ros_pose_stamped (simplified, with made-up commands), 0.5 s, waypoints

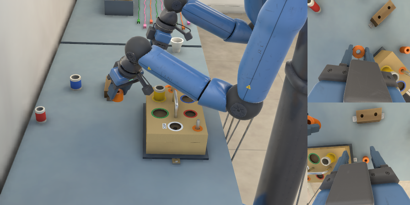R 361 -194 156, 33 4 -94, 10 -99 -1, 68. L 467 -39 121, 29 -39 -88, -80 -60 0, 36. Base. Camera 398 1070 827, -4 -83 -56, -100 2 4
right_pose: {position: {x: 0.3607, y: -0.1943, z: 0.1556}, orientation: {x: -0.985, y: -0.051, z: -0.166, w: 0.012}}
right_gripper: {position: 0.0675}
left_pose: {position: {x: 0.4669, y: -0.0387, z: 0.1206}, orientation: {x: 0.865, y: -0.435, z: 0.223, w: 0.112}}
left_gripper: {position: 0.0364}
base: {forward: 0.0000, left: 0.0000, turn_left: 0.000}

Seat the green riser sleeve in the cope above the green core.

right_pose: {position: {x: 0.4047, y: -0.3840, z: 0.1028}, orientation: {x: -0.990, y: 0.071, z: -0.120, w: -0.008}}
right_gripper: {position: 0.0681}
left_pose: {position: {x: 0.2995, y: 0.0552, z: 0.1807}, orientation: {x: 0.751, y: -0.611, z: 0.192, w: 0.157}}
left_gripper: {position: 0.0265}
base: {forward: 0.0000, left: -0.0001, turn_left: 0.000}
